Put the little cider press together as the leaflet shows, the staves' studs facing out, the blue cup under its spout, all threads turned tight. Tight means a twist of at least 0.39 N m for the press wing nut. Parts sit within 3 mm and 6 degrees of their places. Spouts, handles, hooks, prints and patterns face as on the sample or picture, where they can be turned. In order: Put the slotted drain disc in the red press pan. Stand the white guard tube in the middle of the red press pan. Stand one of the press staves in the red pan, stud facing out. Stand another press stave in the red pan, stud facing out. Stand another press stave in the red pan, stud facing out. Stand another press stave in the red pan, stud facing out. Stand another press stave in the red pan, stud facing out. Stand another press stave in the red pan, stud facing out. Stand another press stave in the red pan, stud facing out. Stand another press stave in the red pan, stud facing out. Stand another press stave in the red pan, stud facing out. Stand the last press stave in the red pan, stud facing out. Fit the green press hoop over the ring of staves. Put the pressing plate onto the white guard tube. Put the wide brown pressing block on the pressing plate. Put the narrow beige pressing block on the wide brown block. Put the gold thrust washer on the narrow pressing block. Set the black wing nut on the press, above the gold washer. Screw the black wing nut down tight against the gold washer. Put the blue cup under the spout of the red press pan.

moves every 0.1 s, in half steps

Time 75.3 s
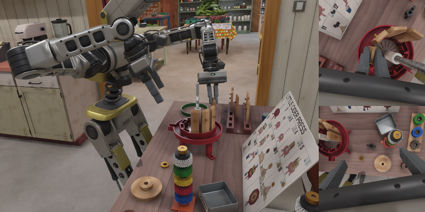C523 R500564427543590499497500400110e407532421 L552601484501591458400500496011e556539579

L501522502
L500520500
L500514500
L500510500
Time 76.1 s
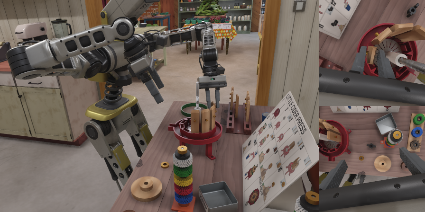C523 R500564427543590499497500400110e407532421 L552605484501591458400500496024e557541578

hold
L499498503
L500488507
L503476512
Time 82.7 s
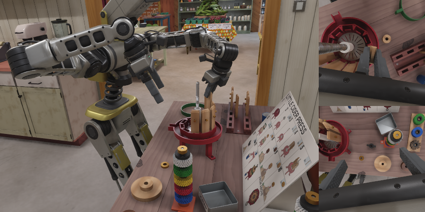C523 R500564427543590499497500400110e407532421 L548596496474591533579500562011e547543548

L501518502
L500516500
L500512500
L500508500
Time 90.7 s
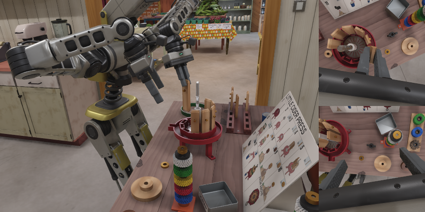C523 R500564427543590499497500400110e407532421 L523577474526591467421500439011e534505557

L496564500
L500566500
L500564500e500518478
L500552500
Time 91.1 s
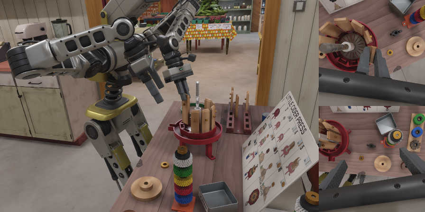C523 R500564427543590499497500400110e407532421 L523591474526591466421500438011e534509553

L500534500
L500516500
L500504500
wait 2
L500506500
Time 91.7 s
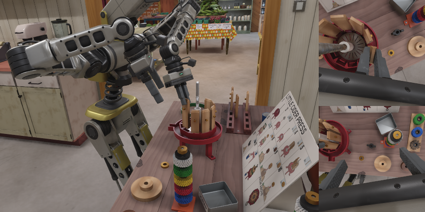C523 R500564427543590499497500400110e407532421 L523594474526591466421499438011e534511551

L501512502502500499500
L501516502
L500516500
L500516500
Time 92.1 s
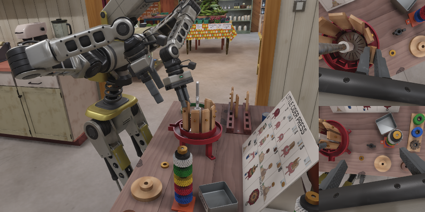C523 R500564427543590499497500400110e407532421 L523598474526591467421500438011e535512550

L500514500
hold
L500502500
hold
hold
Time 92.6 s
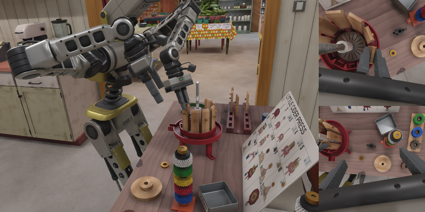C523 R500564427543590499497500400110e407532421 L523600474526591467421500438011e535513549

L500510500
L500518500
L501522502
L501522502
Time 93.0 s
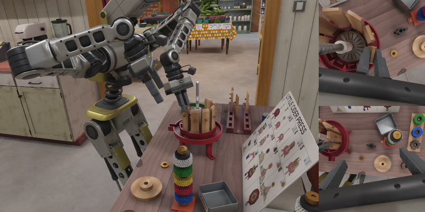C523 R500564427543590499497500400110e407532421 L523603474526591467421500438011e535515548

L500516500
L500508500
hold
L500502500500500500513
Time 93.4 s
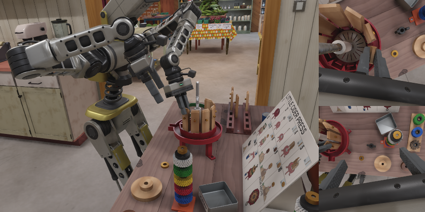C523 R500564427543590499497500400110e407532421 L523605474526591467421500438011e535516547

hold
hold
L500500500
L498498501
L496488505
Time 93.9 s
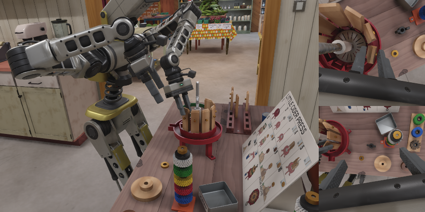C523 R500564427543590499497500400110e407532421 L523605474526591467421500438024e535516547

L496476512
L499468532500504500500
L503468553500510500504e513468556
L521492577500518500500e527476578
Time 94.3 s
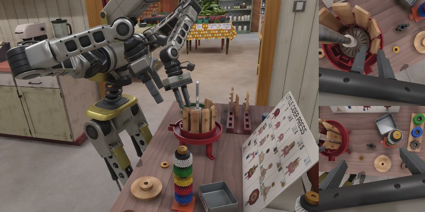C523 R500564427543590499497500400110e407532421 L523599481525591466419500441028e536511555

L542518594500524500500e540496595
L557526599501526502500e545512609
L565524593501526502500e548532626
L574520585500526500500e551568638
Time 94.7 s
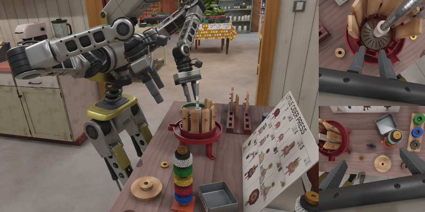C523 R500564427543590499497500400110e407532421 L535603502517591461409500458028e546513579

L583518580500526500500e543594651
L592514576502526499500e520594642
L597512573502528499500e498580618
L597512568502528499500e487562594
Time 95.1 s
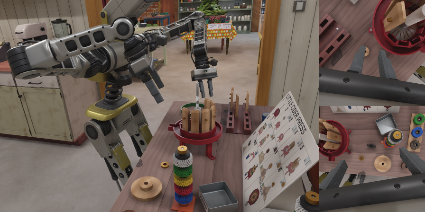C523 R500564427543590499497500400110e407532421 L554607519509591459403499477028e551532609

L597512568502526499500
L598510567499526498500
L597510568499528498500
L596510567502528499500
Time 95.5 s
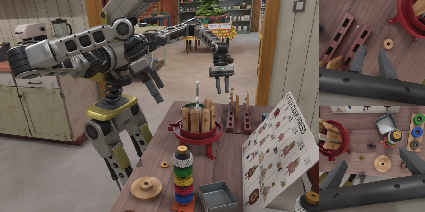C523 R500564427543590499497500400110e407532421 L576609534501590457400499496028e548542622

L592512564502528499500
L580512558499524498500
L565514546499518498500
L540518529502512499500
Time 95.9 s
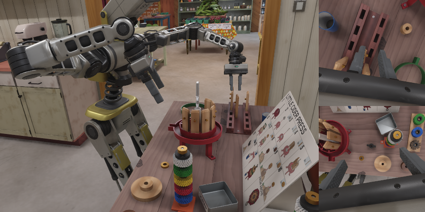C523 R500564427543590499497500400110e407532421 L593612547494590458401499514028e549546621

L519522514
L507514503501502497500
hold
hold
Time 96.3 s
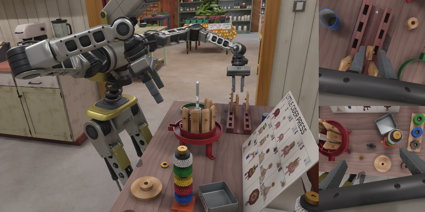C523 R500564427543590499497500400110e407532421 L596615548493591458401500517028e549547620

L500500500
L500504500
L500518500e501498497
L500536500
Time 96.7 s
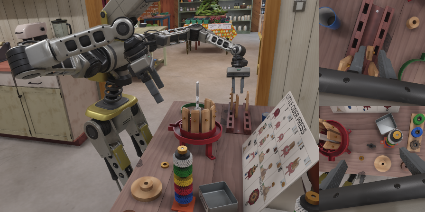C523 R500564427543590499497500400110e407532421 L596617548493591458401500516028e550547620

L500542500
L500540500
L500526500
L500510500500498500481
